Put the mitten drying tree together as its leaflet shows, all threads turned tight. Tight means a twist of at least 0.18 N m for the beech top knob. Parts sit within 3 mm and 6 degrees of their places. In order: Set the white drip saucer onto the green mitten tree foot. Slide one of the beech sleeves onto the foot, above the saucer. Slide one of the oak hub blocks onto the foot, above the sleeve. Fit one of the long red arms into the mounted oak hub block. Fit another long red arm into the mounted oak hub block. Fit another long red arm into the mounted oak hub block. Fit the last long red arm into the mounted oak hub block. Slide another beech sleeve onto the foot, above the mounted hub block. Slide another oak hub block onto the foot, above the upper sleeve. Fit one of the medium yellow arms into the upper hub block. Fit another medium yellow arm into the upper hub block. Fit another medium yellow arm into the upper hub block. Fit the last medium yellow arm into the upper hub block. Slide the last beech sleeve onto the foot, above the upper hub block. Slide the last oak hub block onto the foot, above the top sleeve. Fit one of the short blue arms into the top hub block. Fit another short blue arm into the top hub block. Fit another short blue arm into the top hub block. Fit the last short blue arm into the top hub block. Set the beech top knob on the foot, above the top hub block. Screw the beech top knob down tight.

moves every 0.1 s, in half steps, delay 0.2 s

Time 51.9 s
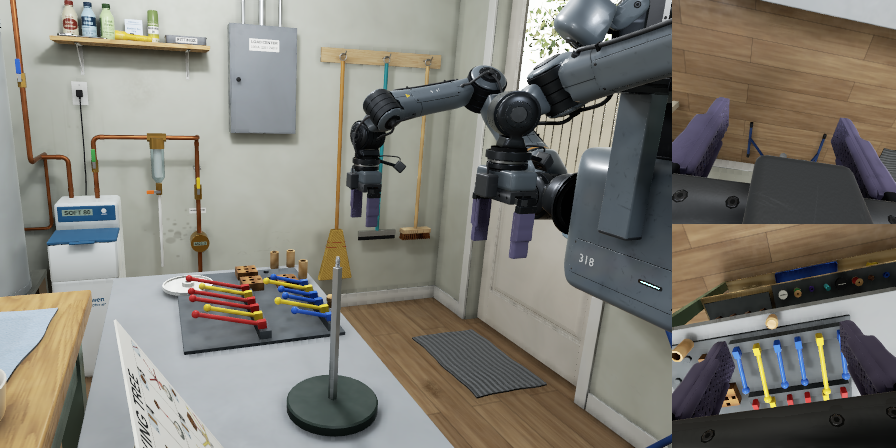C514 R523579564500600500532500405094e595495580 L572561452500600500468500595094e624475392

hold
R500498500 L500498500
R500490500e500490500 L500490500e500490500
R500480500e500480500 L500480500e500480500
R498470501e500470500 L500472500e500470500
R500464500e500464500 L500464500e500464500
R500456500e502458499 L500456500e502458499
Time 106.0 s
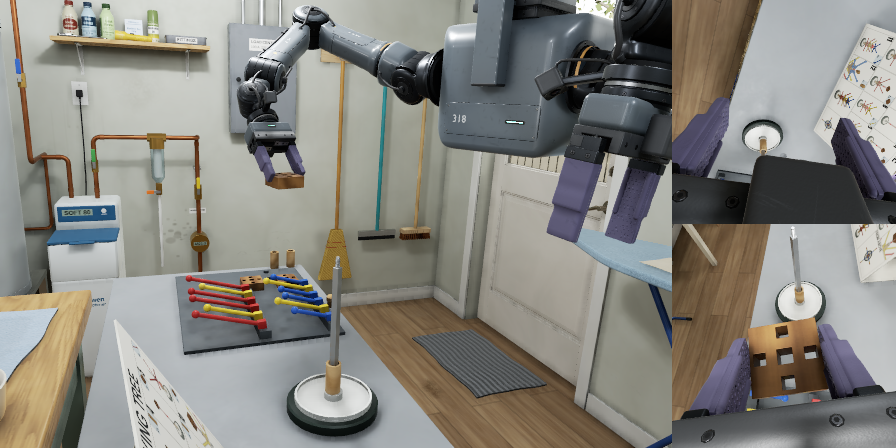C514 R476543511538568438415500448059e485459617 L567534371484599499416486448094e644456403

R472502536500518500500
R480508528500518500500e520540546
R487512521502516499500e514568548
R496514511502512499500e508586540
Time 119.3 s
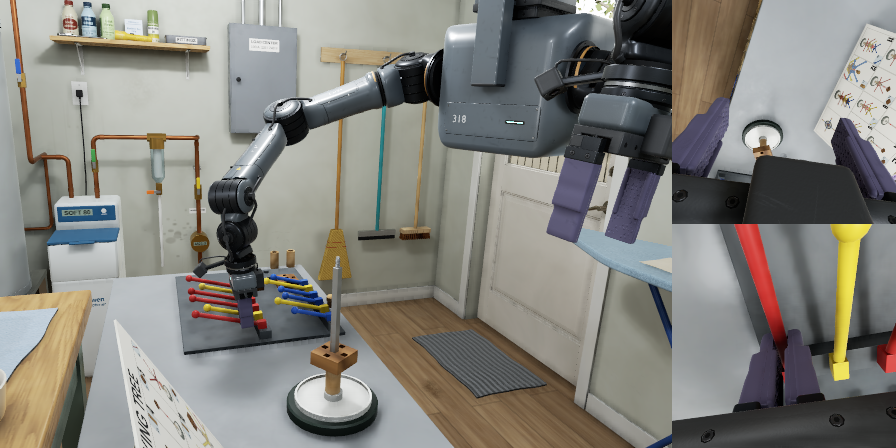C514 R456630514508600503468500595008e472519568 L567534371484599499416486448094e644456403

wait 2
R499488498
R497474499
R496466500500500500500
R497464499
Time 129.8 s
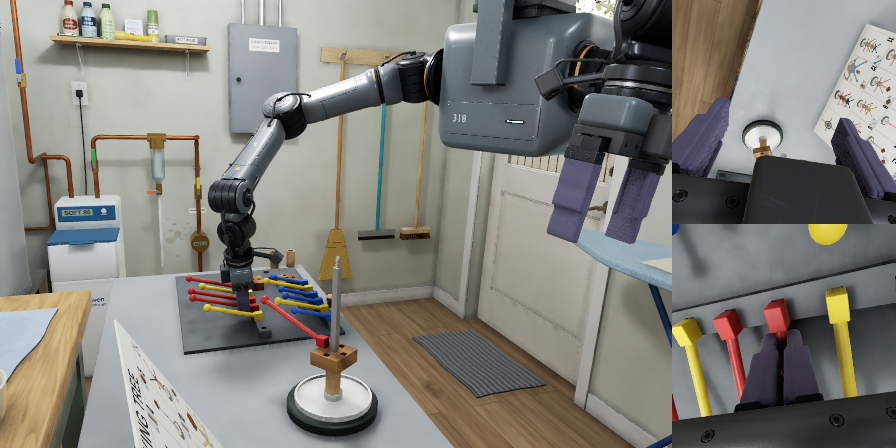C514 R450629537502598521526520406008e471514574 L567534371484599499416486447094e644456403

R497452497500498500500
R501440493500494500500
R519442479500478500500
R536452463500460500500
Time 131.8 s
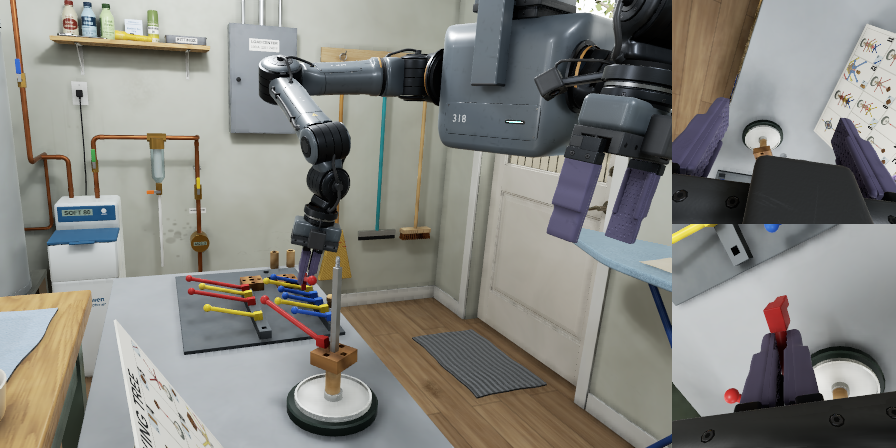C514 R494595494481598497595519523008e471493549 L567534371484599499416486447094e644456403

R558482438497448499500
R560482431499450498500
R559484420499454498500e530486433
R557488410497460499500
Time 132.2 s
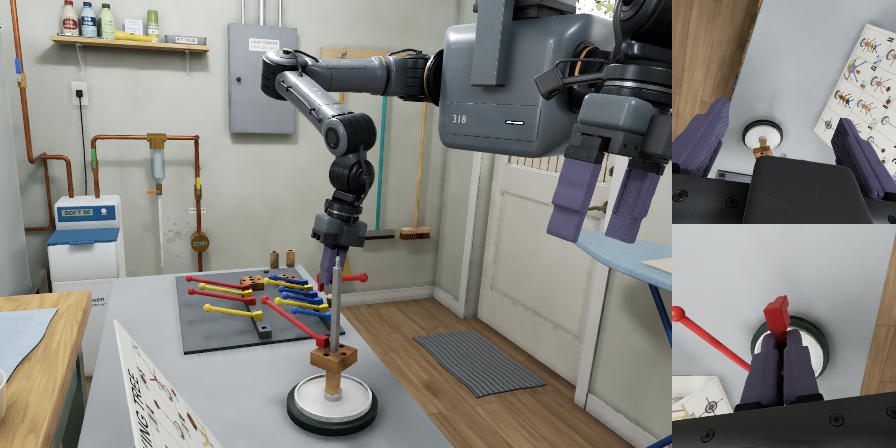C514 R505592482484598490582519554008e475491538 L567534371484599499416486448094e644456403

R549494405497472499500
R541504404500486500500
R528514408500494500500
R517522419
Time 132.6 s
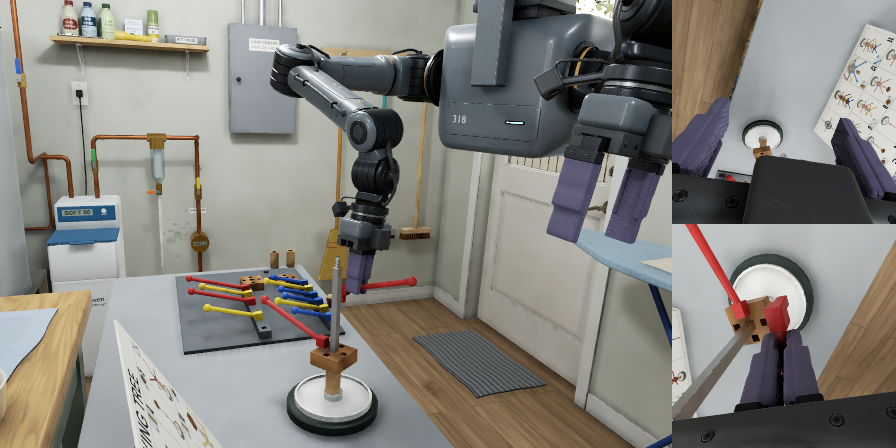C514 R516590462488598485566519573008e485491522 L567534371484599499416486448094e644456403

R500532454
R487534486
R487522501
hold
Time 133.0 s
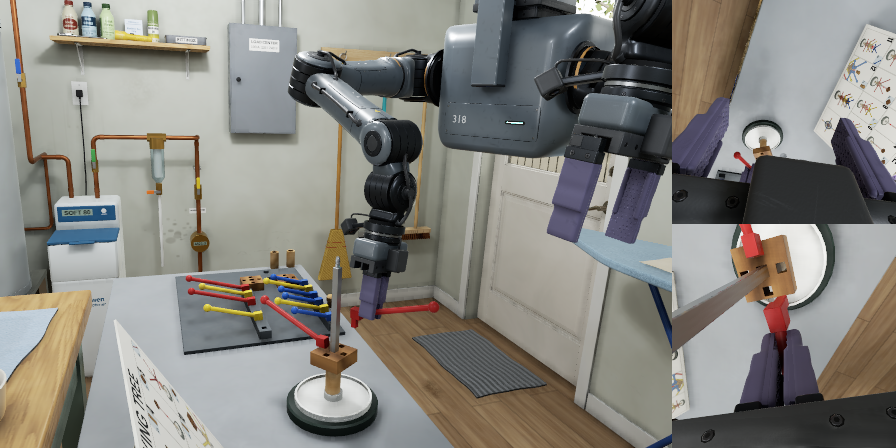C514 R519596448488598485565519574008e492496514 L567534371484599499416486448094e644456403

R498500501
hold
R497500499
R493506488
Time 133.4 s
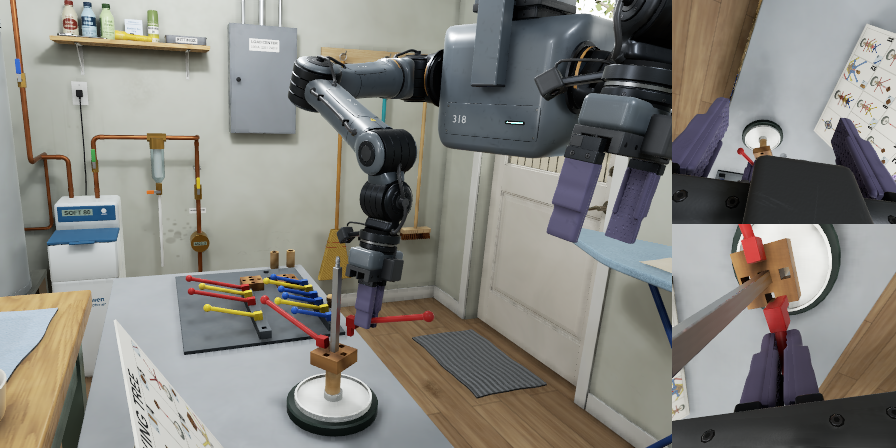C514 R518597449488598485565519574008e491497515 L567534371484599499416486448094e644456403

R488514477
R489522479
R493526488
R498522494498500501500
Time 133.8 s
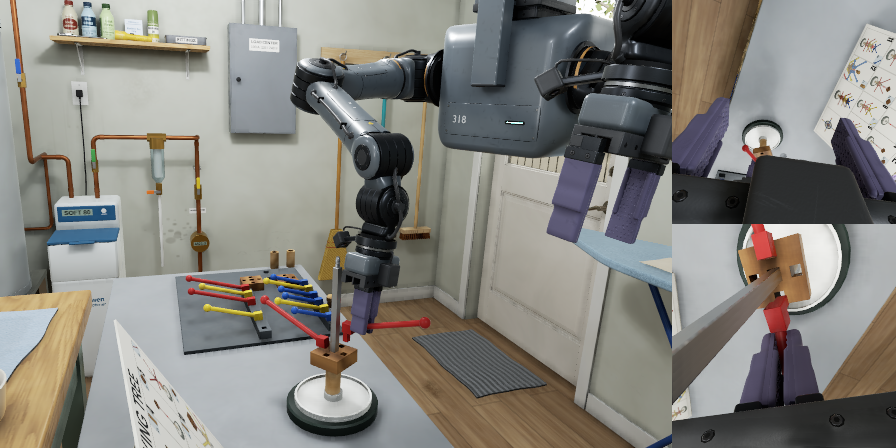C514 R516600445488598485565519574008e493499513 L567534371484599499416486447094e644456403

R499516498
R500514500
R500512500
R500508500
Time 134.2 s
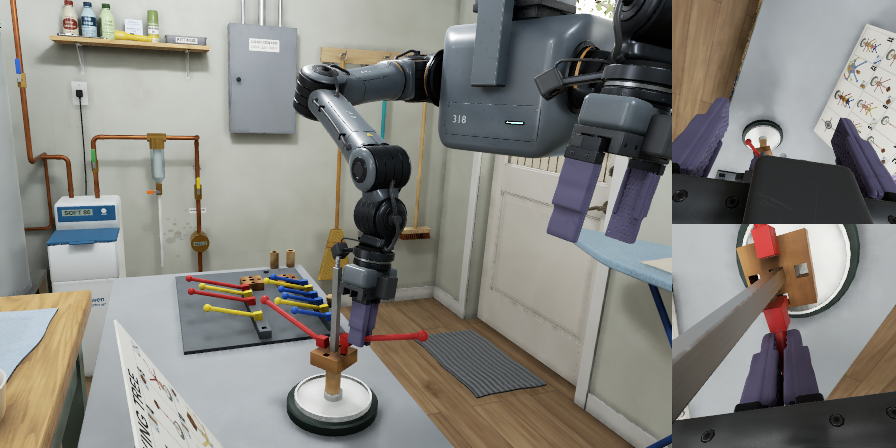C514 R515604444488598485565520574008e494501513 L567534371484599499416486448094e644456403

hold
hold
hold
R500506500
R500514500
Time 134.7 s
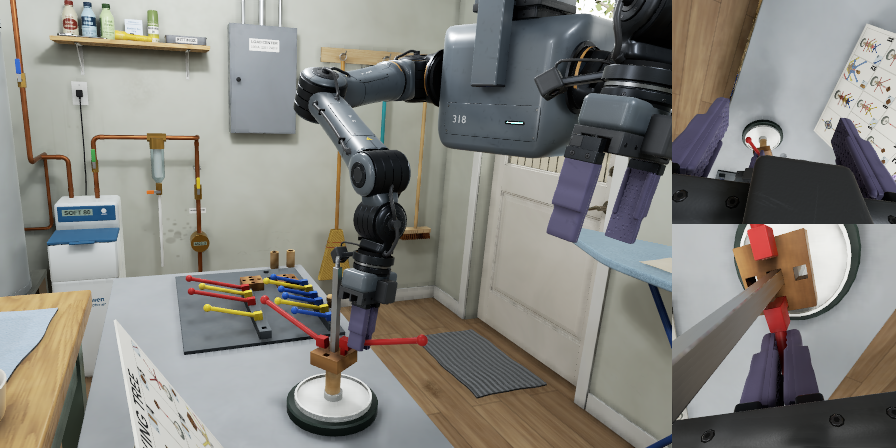C514 R515605444488598485565520574008e494502513 L567534371484599499416486448094e644456403

R501518502
R501516502500500500518
hold
hold
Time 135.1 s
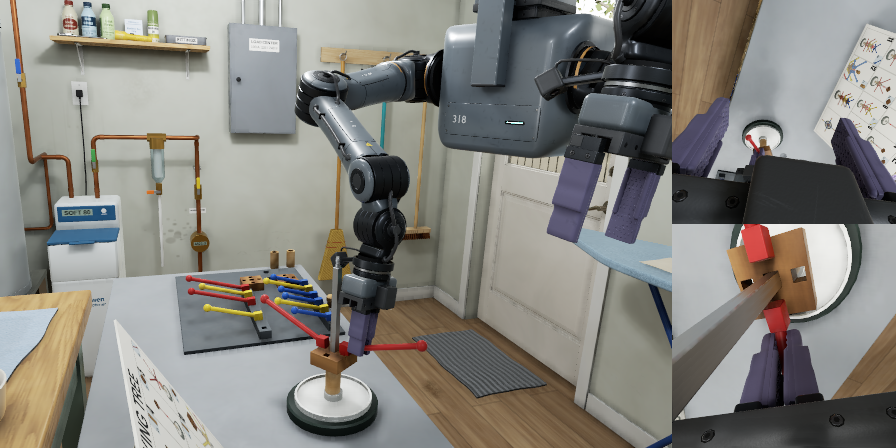C514 R515609444488598485565520574008e495504513 L567534371484599499416486448094e644456403

hold
hold
hold
hold
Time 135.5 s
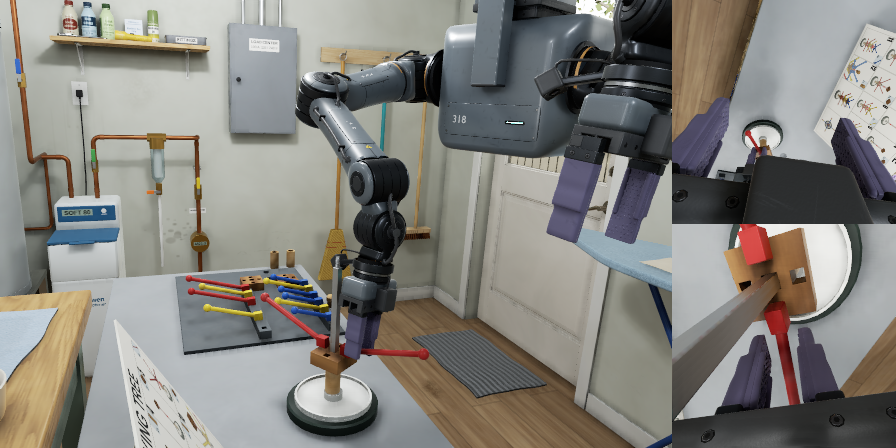C514 R515609444488598485565520574026e495504513 L567534371484599499416486448094e644456403

hold
R503480501
R510458502
R521438504500504500500
R532432513500508500506
R525454548501520502500
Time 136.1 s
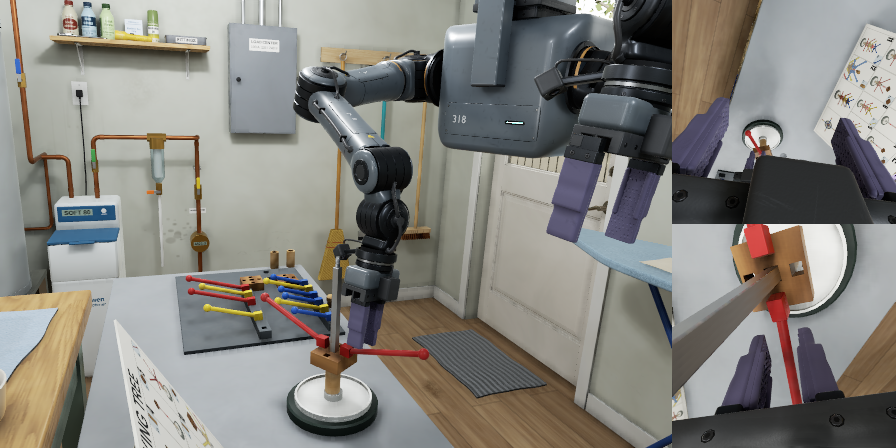C514 R519598445487598484566520572026e494500513 L567534371484599499416486448094e644456403

R511486587503532501500e470494530
R501506604503536501500e468490533
R492512603503538501500e467486536
R488514603502538499500e473482533
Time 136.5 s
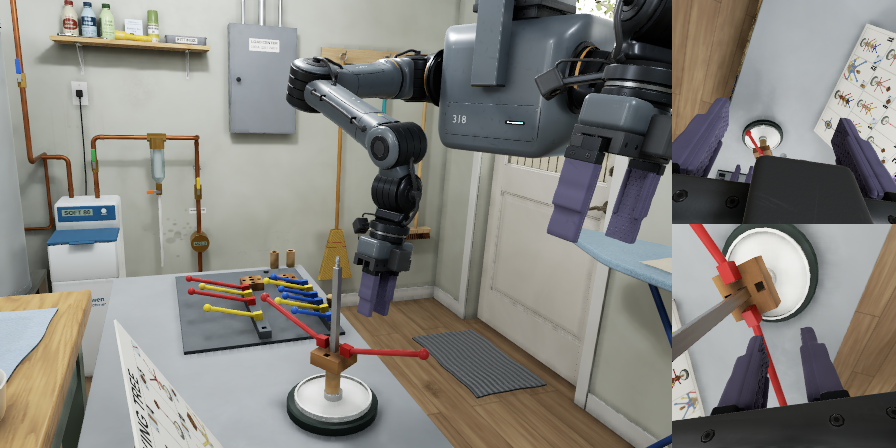C514 R521595461484598488579520558032e488496518 L567534371484599500416486448094e644456403

R481514597502538499500e473476533
R475512593503538501500e471490539
R469512590503536501500e468504548
R465514587502536499500e464508559
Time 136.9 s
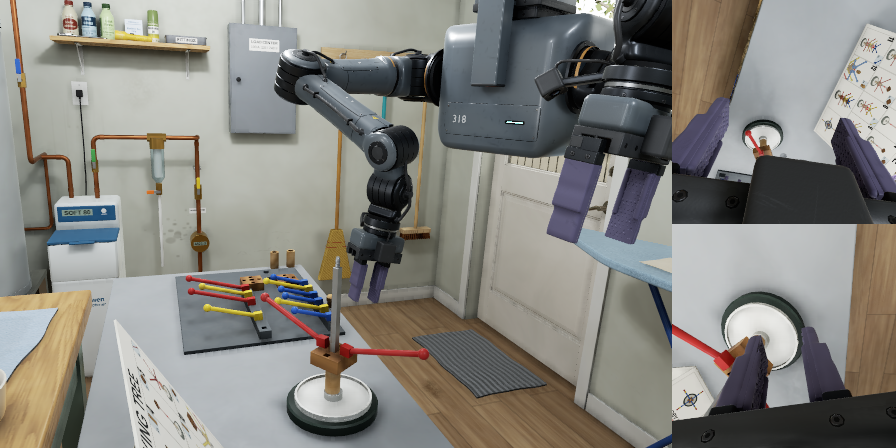C514 R517597482481598494592520533032e482493526 L567534371484599499416486448094e644456403

R459512581502538499500e466506563
R452512575503538501500e467504564
R446512573504536500500e469504570
R442512568502536499500e471498575
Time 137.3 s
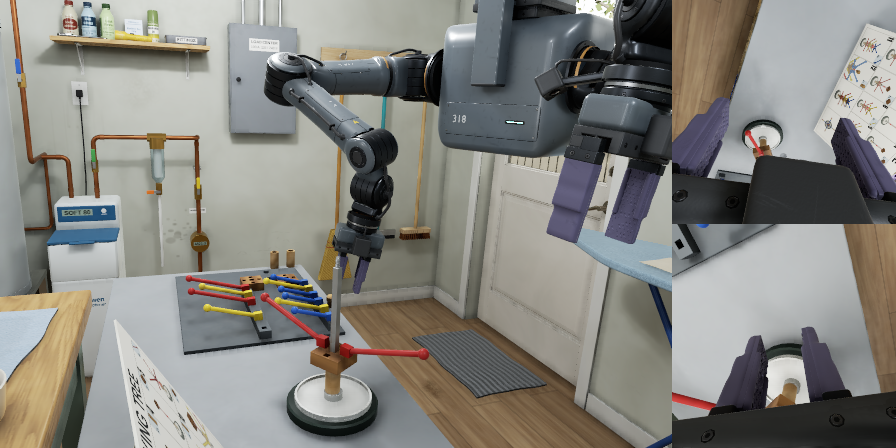C514 R507601502480598502598520503032e474494540 L567534371484599499416486448094e644456403

R437512566502538499500
R434510565503538501500
R435512563502536499500
R435512563502536499500
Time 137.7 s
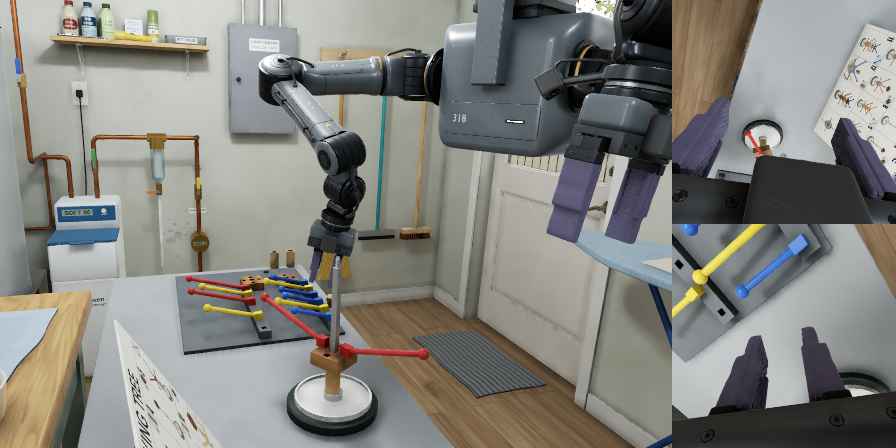C514 R494603515481598508596520478032e469494557 L567534371484599499416486447094e644456403

R434512563502536499500
R433512561502536499500
R433512561502538499500
R433510561502538499500
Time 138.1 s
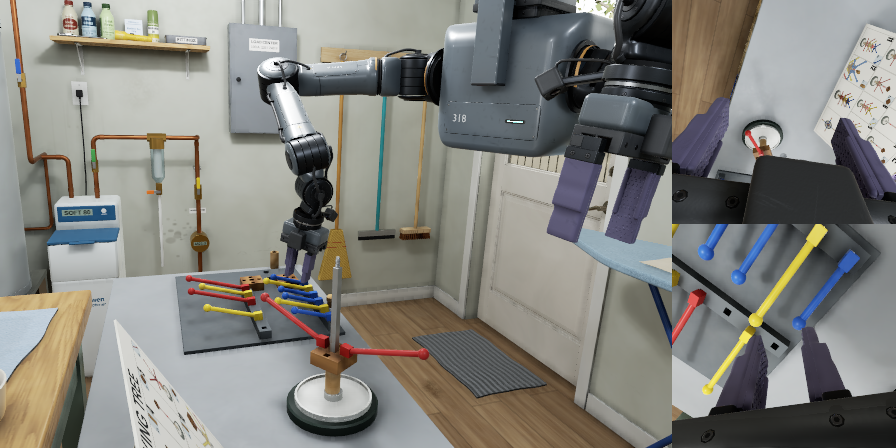C514 R478606531486598514584519450032e467495575 L567534371484599499416486448094e644456403

R434510563500536500500
R435512563500536500500
R435512563502538499500
R435510561502538499500
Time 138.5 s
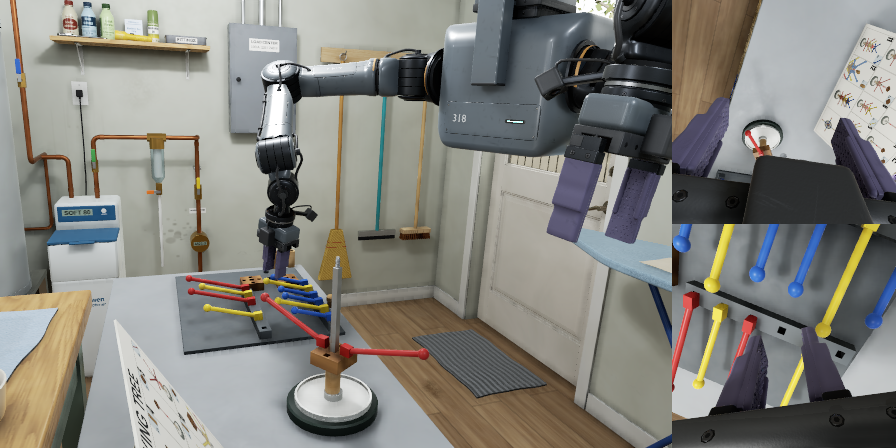C514 R465608543491598518569519431032e469496589 L567534371484599499416486448094e644456403

R435512561502536499500e507498532
R435512561502536499500e506496524
R434512559500536500500
R440520554500534500500e506518515
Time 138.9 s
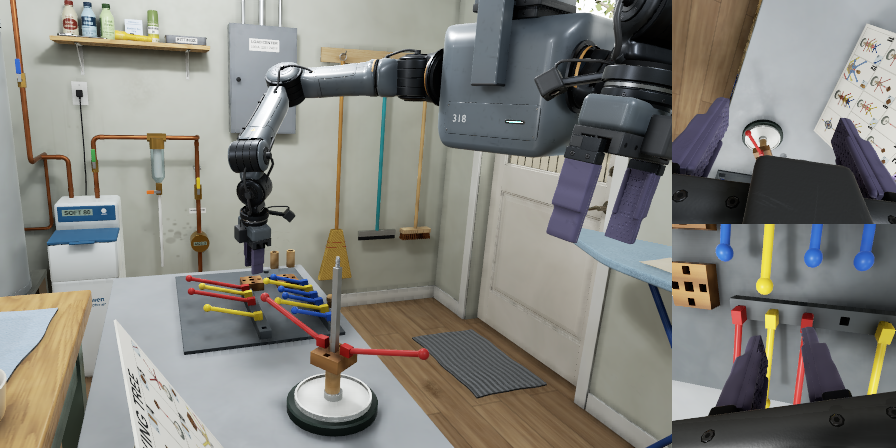C514 R451611557497598521547520414032e470496596 L567534371484599499416486447094e644456403

R449532548500530500500e504530505
R468540531500518500500
R487538514500508500500
R497524503
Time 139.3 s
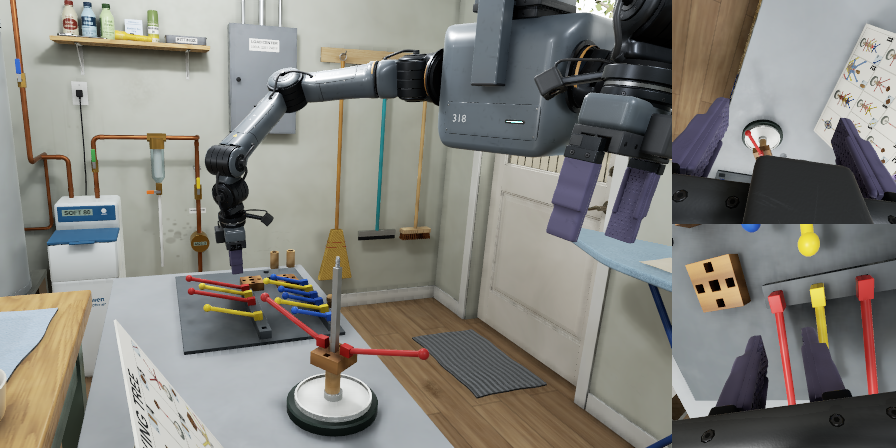C514 R440617567502598521528519406032e471501597 L567534371484599499416486447094e644456403

hold
hold
hold
hold
R499514503
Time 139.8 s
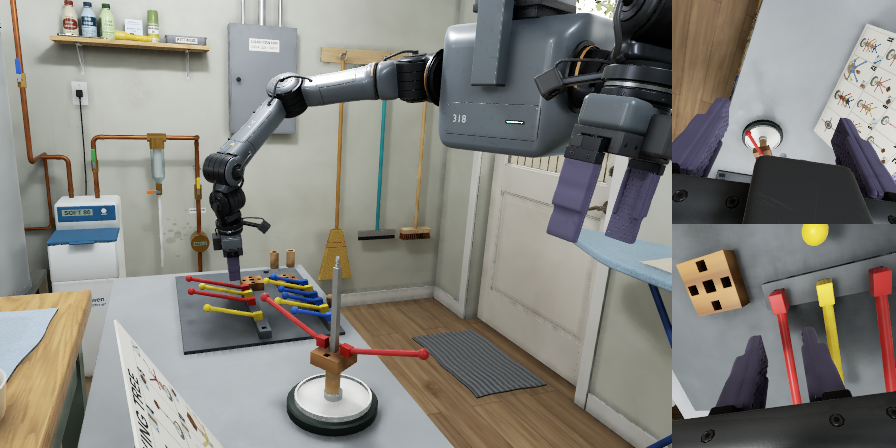C514 R439620567502598521527520406032e471503596 L567534371484599499416486448094e644456403

R500528504
R501536506
R501534508
R501530506
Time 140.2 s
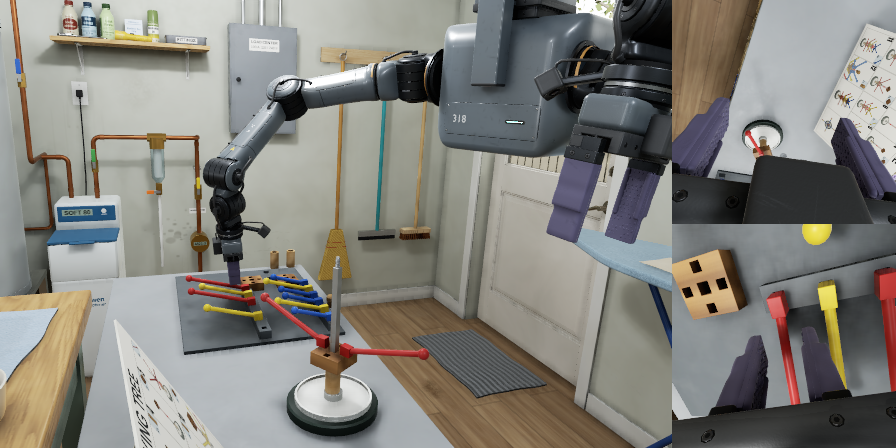C514 R439625568503598521527520406032e471506594 L567534371484599499416486448094e644456403

R500524504
R500514504
R501504502
R500500500
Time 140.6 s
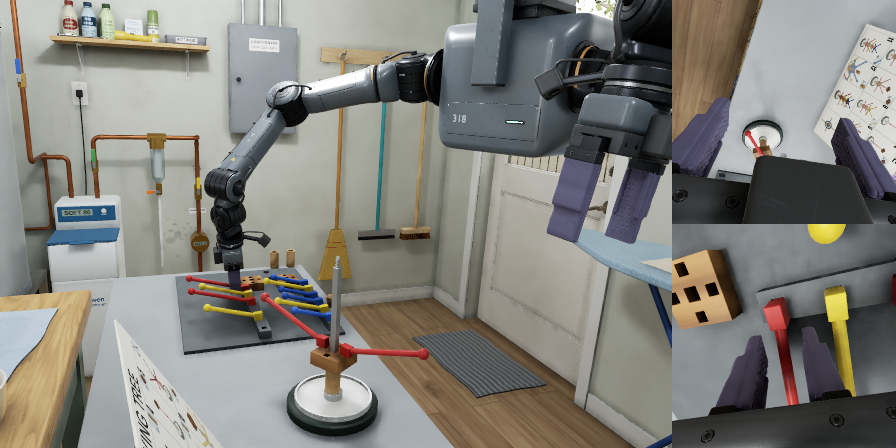C514 R439631569503598521527519406032e471509593 L567534371484599499416486448094e644456403

R500500500500500500468
R500500500
hold
hold
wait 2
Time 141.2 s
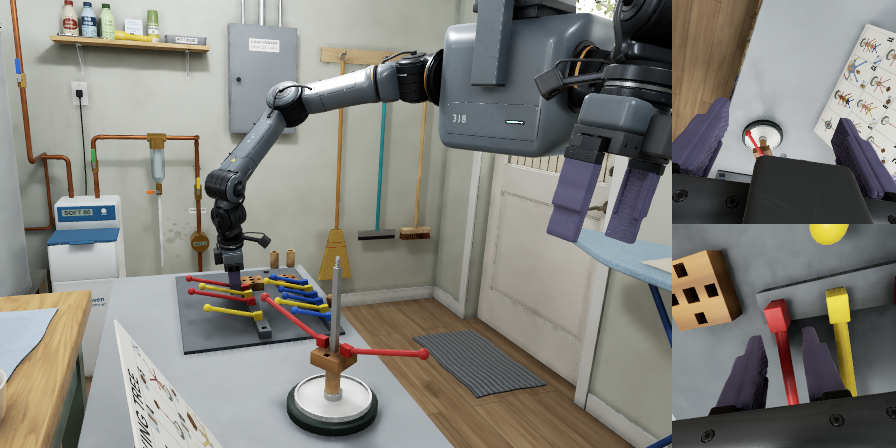C514 R439631569502598521527520406019e471509593 L567534371484599499416486448094e644456403

hold
hold
R499488498
R497474499
R496466500
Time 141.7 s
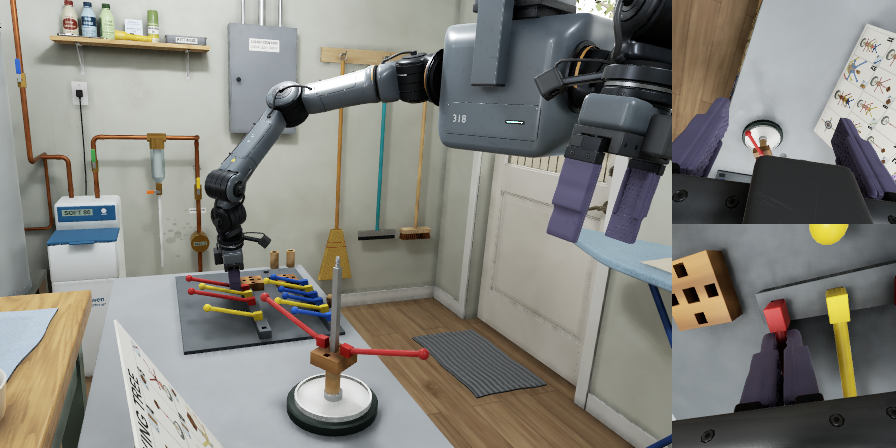C514 R439630569502598521527520406008e471508593 L567534371484599499416486447094e644456403

R497464499500500500500
R499452494500496500500e497470514
R503442488500488500500
R519444463500460500500
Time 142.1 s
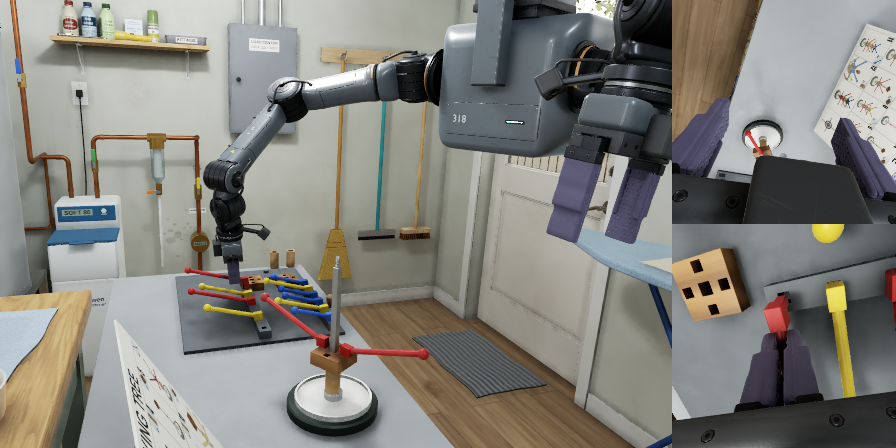C514 R439623569502598521527520406008e471503596 L567534371484599499416486448094e644456403

R539456440501432502500
R552468423501418502500
R556478417498412501500e492482477
R558482416498410501500e492482475
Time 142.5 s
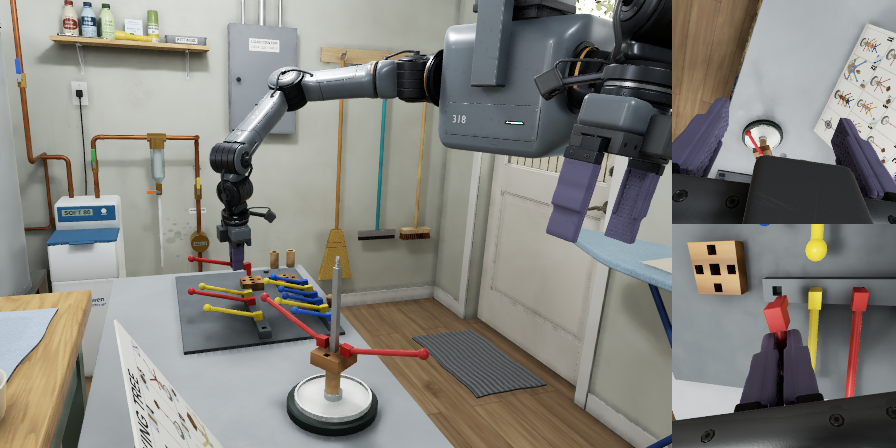C514 R446611557492598520566520427008e471497598 L567534371484599499416486448094e644456403

R556482417498412501500e493488473
R558482416497412499500e493488468
R560482416497412499500
R560482416497412499500
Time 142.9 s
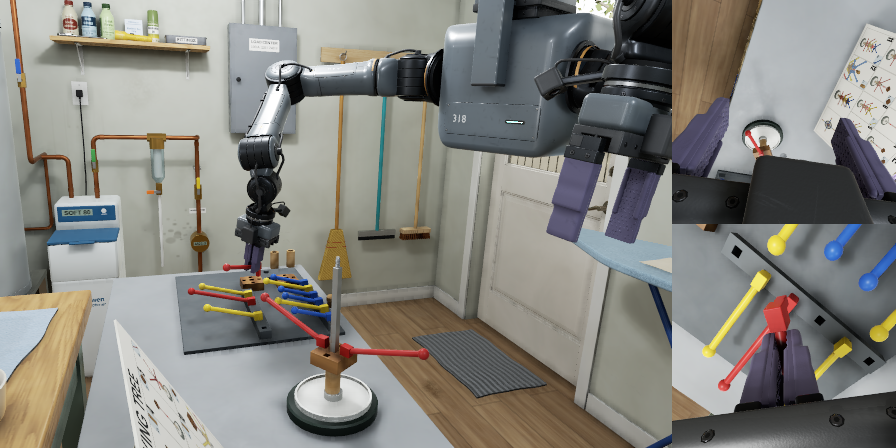C514 R459607538481598508597520485008e469494591 L567534371484599499416486448094e644456403

R562482417497410499500
R562482417497410499500e493486457
R562482417497412499500e496482450
R562480417499412498500
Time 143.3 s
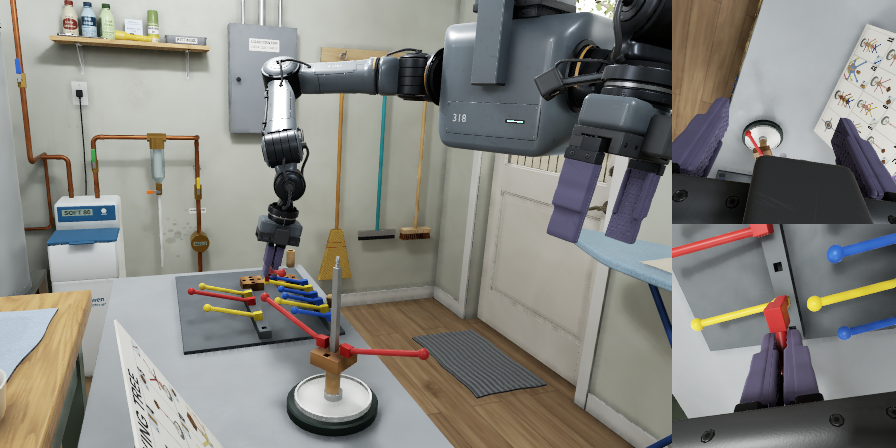C514 R471603522481598495588520543008e467492583 L567534371484599499416486447094e644456403

R564480416499410498500
R565482418499412498500
R566482420498412496500e503486436
R566482420498410496500e508478427
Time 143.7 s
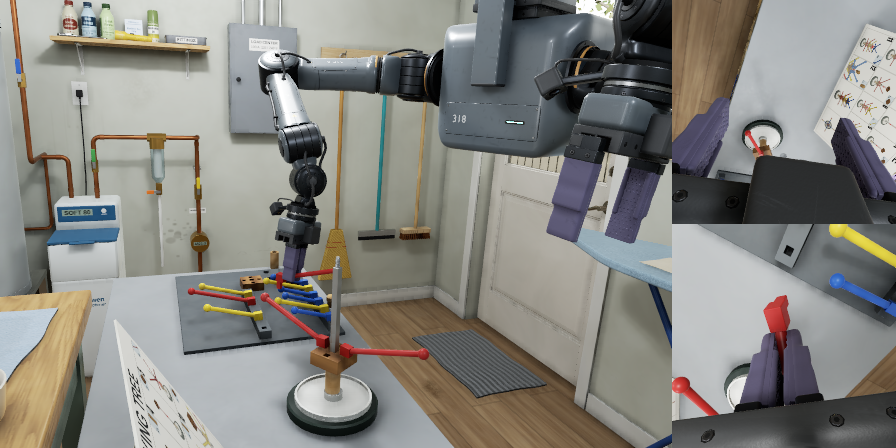C514 R485599504489598484542519589008e467489570 L567534371484599499416486448094e644456403

R564480420499410498500
R565480422501412497500
R565482422501412497500
R556492424499418498500e531486410
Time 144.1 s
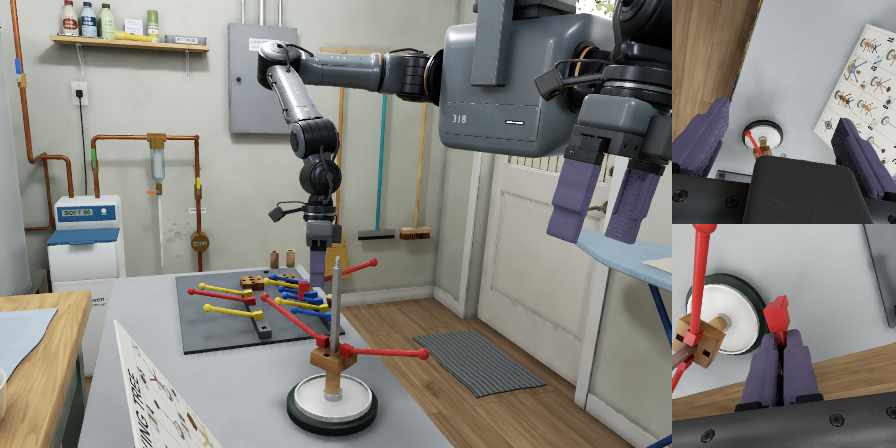C514 R499595486504598481476519595008e470485552 L567534371484599499416486447094e644456403

R544502431499430498500e535492415
R524516449500456500500
R506526467500482500500
R498518486500494500500
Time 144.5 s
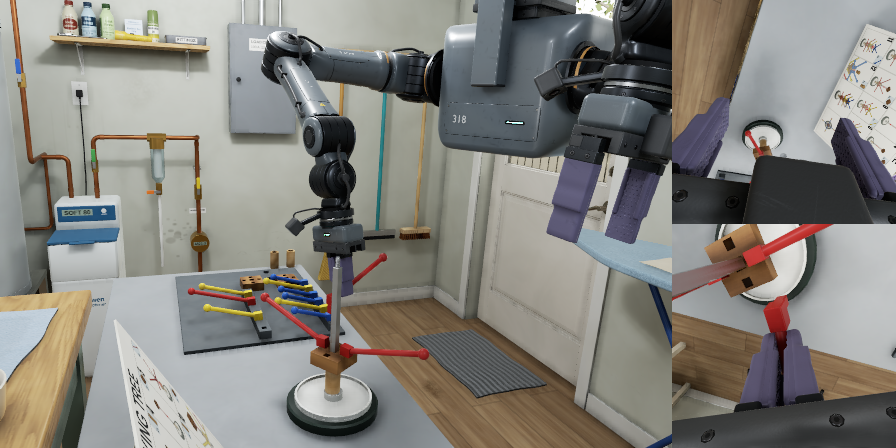C514 R511595469515598487427519566008e477484535 L567534371484599499416486448094e644456403

R498504494
hold
hold
R508508488500498500500
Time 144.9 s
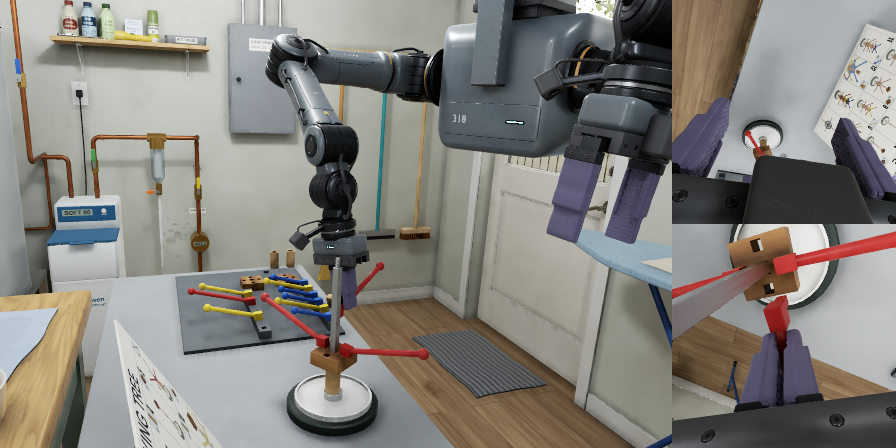C514 R511597467515598488426519564008e478486533 L567534371484599499416486448094e644456403

R514516477
R515522478501498502500
R510526487501498502500
R504524494
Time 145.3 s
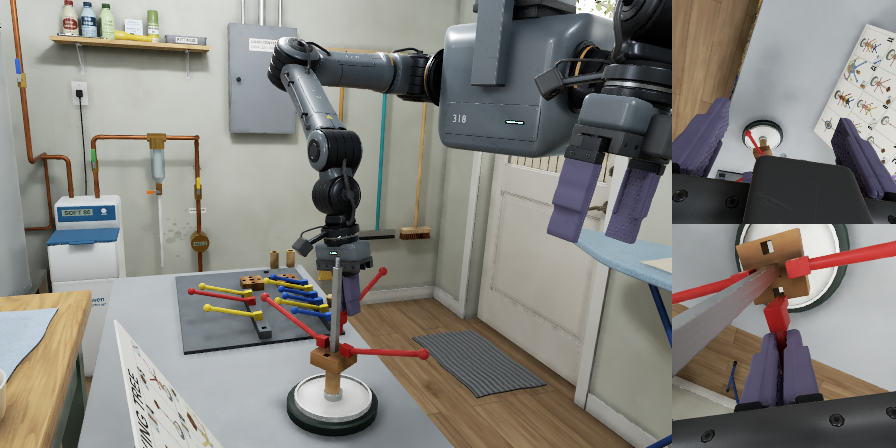C514 R513601463514598488424518563008e480488528 L567534371484599499416486447094e644456403

R499518498
R498514501
R500512500
R500508500
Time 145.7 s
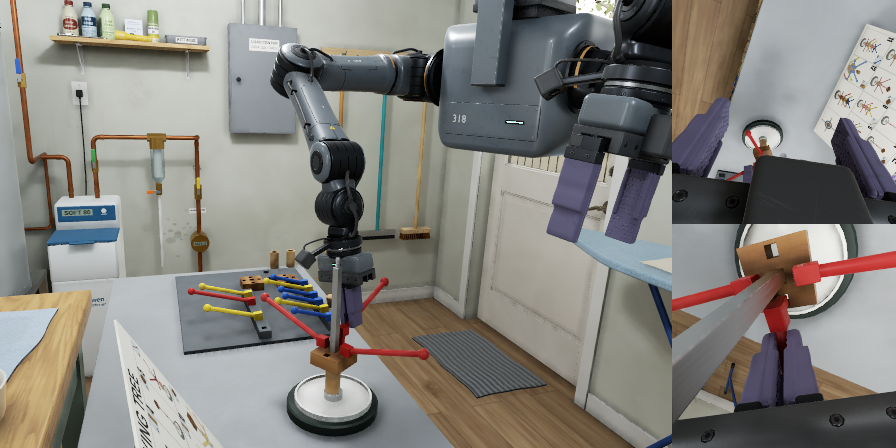C514 R513604463515598489424518563008e481491527 L567534371484599499416486448094e644456403

R500502500
hold
hold
R500506500
R500514500
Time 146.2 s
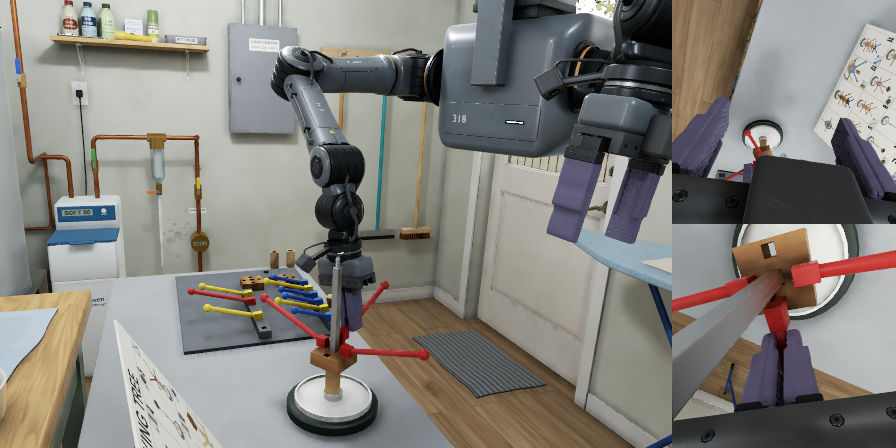C514 R513605463514598489424518563008e482492526 L567534371484599499416486448094e644456403

R500518500
R500516500500498500518
hold
R500502500
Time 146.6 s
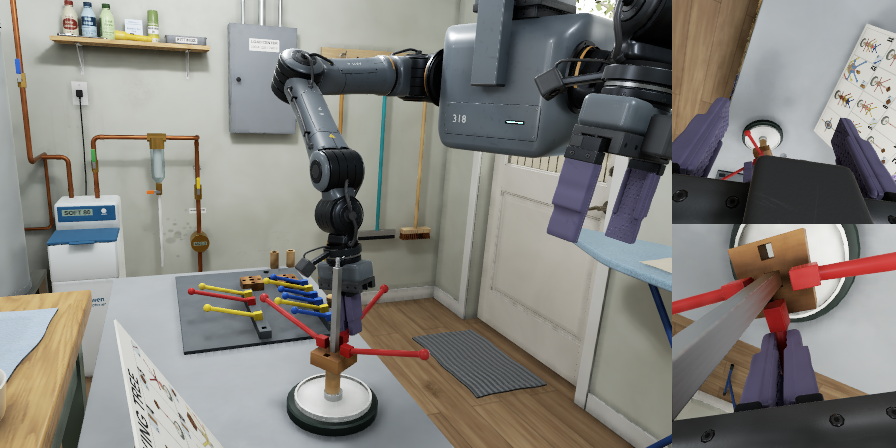C514 R513609463515598489424518562008e482494526 L567534371484599499416486447094e644456403

hold
hold
hold
hold
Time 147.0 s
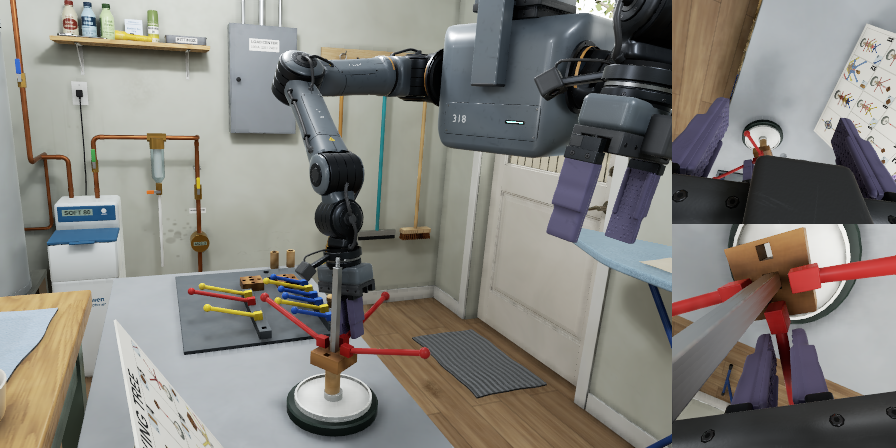C514 R513609463515598489424518562026e482494526 L567534371484599499416486448094e644456403

hold
R499482503
R497460508
R501442522500502500500e484454524
R504436540503504501506e481446532
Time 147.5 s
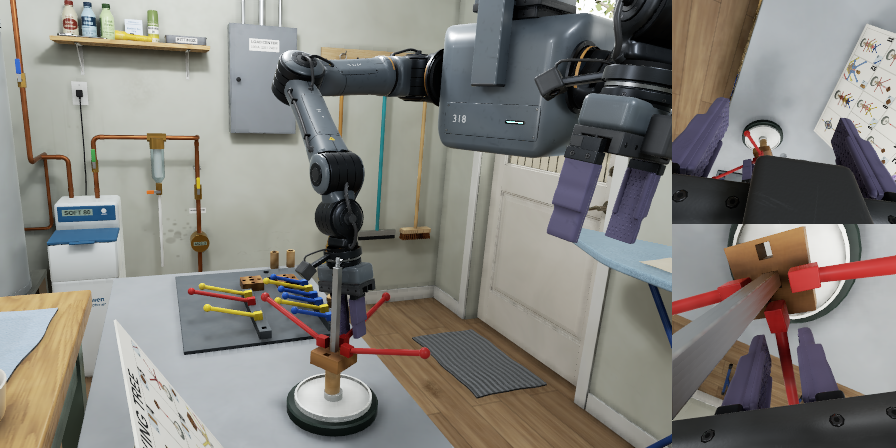C514 R513605464515598489424518562026e481492527 L567534371484599499416486448094e644456403

R486456563503508501500
R463484581504512500500
R448504587507514501500
R443516585507516501500
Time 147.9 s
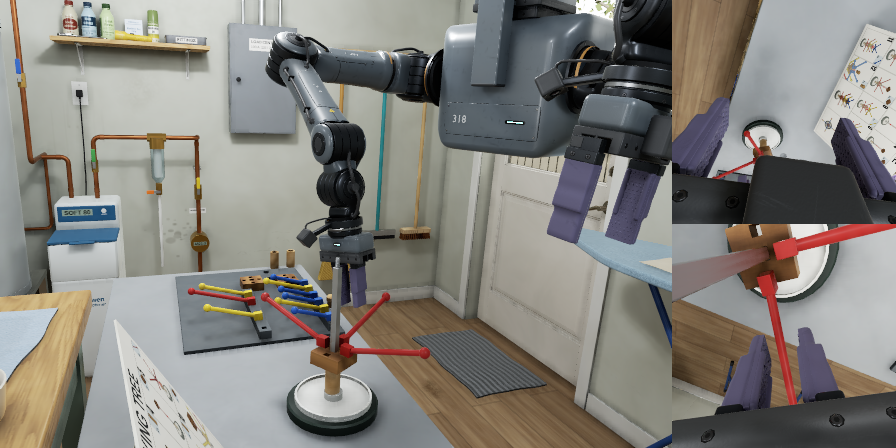C514 R510595476513599489428517567032e475483539 L567534371484599499416486448094e644456403

R440520584505516502500e470518587
R439520585505516502500e473538599
R441520586507516501500e479532594
R441518586507516501500e490526589
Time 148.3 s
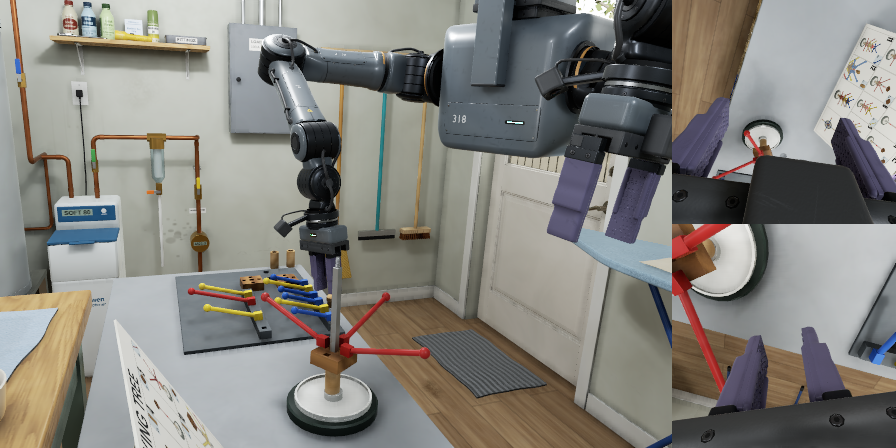C514 R498598493511599492435513575032e469487558 L567534371484599499416486448094e644456403

R440516582505516502500e495518589
R440520584505516502500e499514579
R440520584507516501500e504510575
R440518584507516501500e508520575
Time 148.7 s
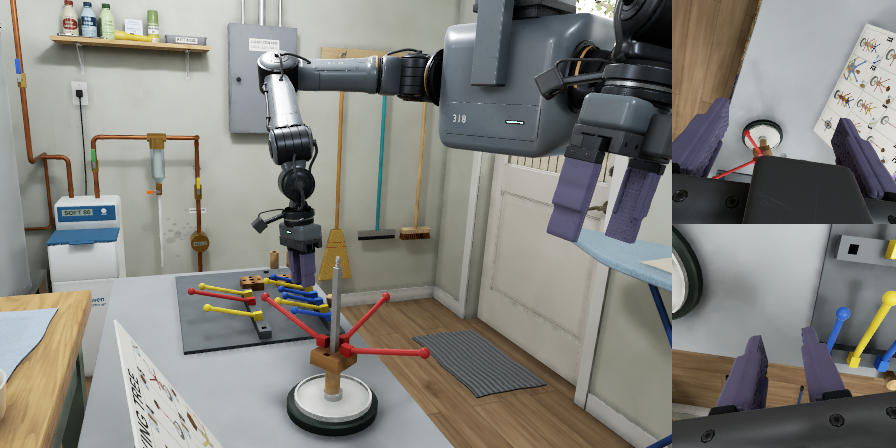C514 R485602512509599495445509583032e467492577 L567534371484599499416486448094e644456403

R440518584507516501500
R441520586506516499500
R440518584504516500500
R443520581505516502500
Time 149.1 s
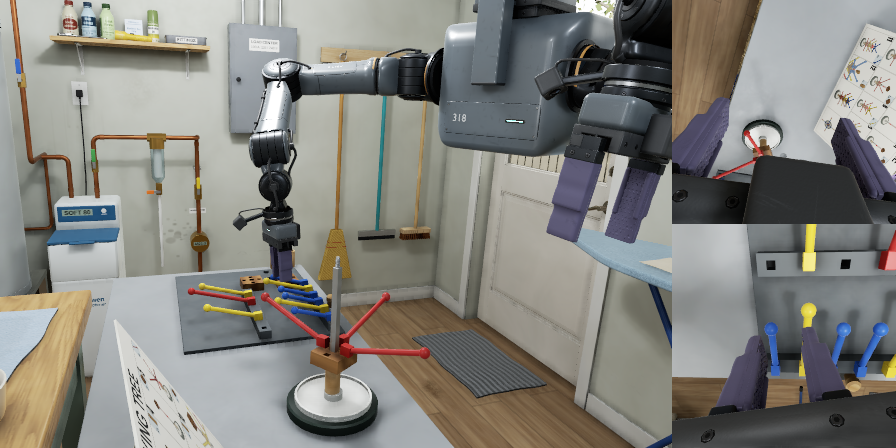C514 R470607533508600499457504590032e469494593 L567534371484599499416486447094e644456403

R451528573506514499500e511518537
R459538561504510500500
R475540537503506501500
R489536515
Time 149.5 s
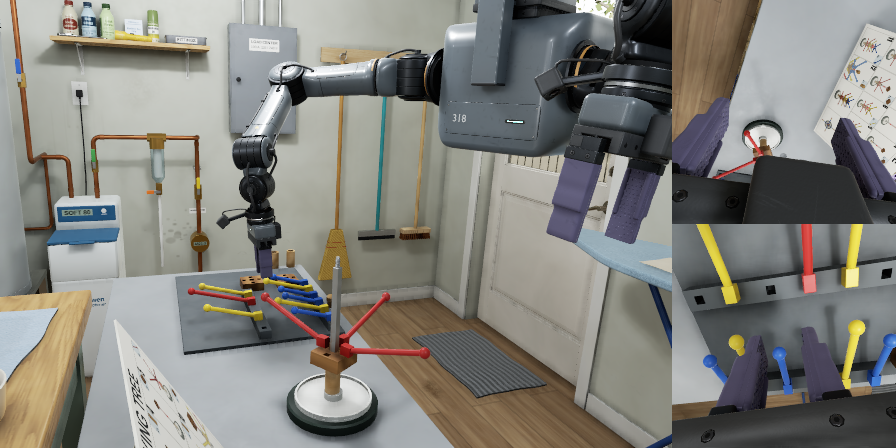C514 R460612547508600502466501594032e472498602 L567535371484599499416486448094e644457403

R497522503500502500500
hold
hold
R499500498
